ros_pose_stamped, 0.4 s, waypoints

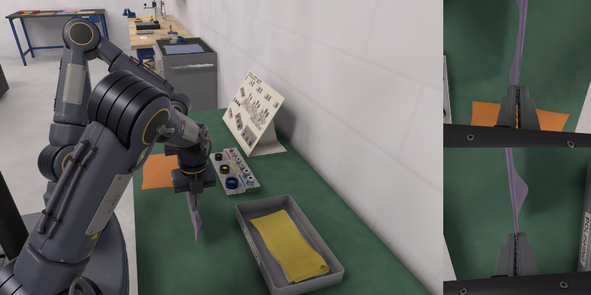R 381 81 1016, 0 1 -100, 100 -1 0, 2. L 382 272 1013, 0 0 -100, -100 2 0, 2. Base. Camera 261 -570 1596, 25 82 -51, 96 -29 0
right_pose: {position: {x: 0.3809, y: 0.0805, z: 1.0160}, orientation: {x: -0.711, y: -0.703, z: -0.004, w: 0.002}}
right_gripper: {position: 0.0023}
left_pose: {position: {x: 0.3823, y: 0.2718, z: 1.0134}, orientation: {x: 0.701, y: -0.713, z: 0.000, w: 0.002}}
left_gripper: {position: 0.0023}
base: {forward: 0.0000, left: 0.0000, turn_left: 0.000}

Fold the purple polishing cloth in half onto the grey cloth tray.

right_pose: {position: {x: 0.4050, y: 0.0204, z: 1.0158}, orientation: {x: -0.715, y: -0.699, z: -0.003, w: 0.000}}
right_gripper: {position: 0.0000}
left_pose: {position: {x: 0.4041, y: 0.2121, z: 1.0140}, orientation: {x: 0.695, y: -0.719, z: 0.001, w: -0.001}}
left_gripper: {position: 0.0000}
base: {forward: -0.0001, left: -0.0003, turn_left: 0.000}
